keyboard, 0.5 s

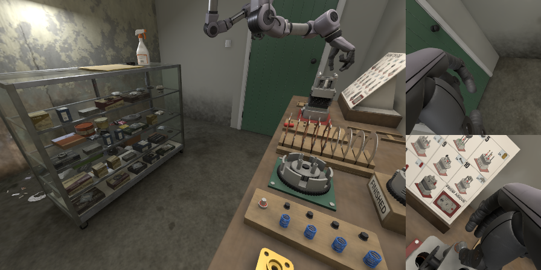R 664 85 894, 0 100 0, 92 0 -38, 25, tips 15 27 124, 22 66 125, 5 67 125, -11 40 66, -27 38 59. L 426 -54 1535, 0 100 0, -94 0 -33, 13, tips 15 -27 109, 23 -66 110, 5 -43 74, -11 -40 66, -27 -37 59. Base. Camera 1143, 0 46 89, 100 -1 0

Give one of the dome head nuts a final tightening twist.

R> a1 f14 s1 q13
